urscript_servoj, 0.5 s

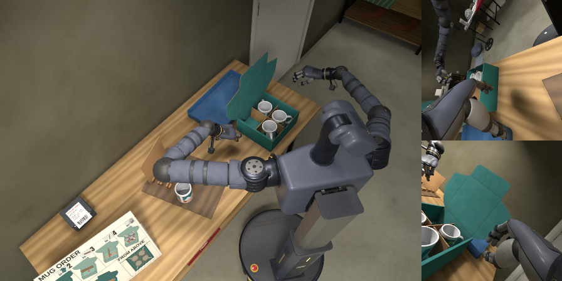R joints 59 39 -55 58 131 -54 -79, 683 -192 215, 26 51 -82, 36 74 57, 17, tips 15 31 125, 24 63 125, 6 63 125, -10 40 66, -21 39 60. L joints 85 78 -105 120 104 -40 -78, 434 253 164, 40 1 -92, 15 99 7, 90, tips 15 5 125, 24 -100 126, 6 -99 126, -10 -40 66, -22 -39 59. Torso joints 761. Base. Camera -395 408 1451, 54 -5 -84, -17 -98 -6
servoj([1.0216, 0.6868, -0.9608, 1.0169, 2.2945, -0.9344, -1.3709]) # right
rq_move(210) # right
set_thumb([0.015, 0.031, 0.125]) # right
set_index([0.024, 0.063, 0.125]) # right
set_middle([0.006, 0.063, 0.125]) # right
set_ring([-0.010, 0.040, 0.066]) # right
set_little([-0.021, 0.039, 0.060]) # right
servoj([1.4815, 1.3539, -1.8304, 2.0888, 1.8094, -0.6964, -1.3590]) # left
rq_move(16) # left
set_thumb([0.015, 0.005, 0.125]) # left
set_index([0.024, -0.100, 0.126]) # left
set_middle([0.006, -0.099, 0.126]) # left
set_ring([-0.010, -0.040, 0.066]) # left
set_little([-0.022, -0.039, 0.059]) # left
set_torso([0.761])
set_base([0.000, 0.000, 0.0000])

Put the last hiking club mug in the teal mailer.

servoj([1.0219, 0.6873, -0.9615, 1.0185, 2.2935, -0.9332, -1.3696]) # right
rq_move(211) # right
set_thumb([0.015, 0.030, 0.125]) # right
set_ring([-0.010, 0.040, 0.065]) # right
set_little([-0.021, 0.040, 0.060]) # right
servoj([1.4413, 1.6649, -1.7777, 2.0501, 2.0562, -0.9627, -1.8068]) # left
set_ring([-0.010, -0.041, 0.065]) # left
set_little([-0.021, -0.039, 0.059]) # left
set_base([0.000, 0.000, -0.0002])
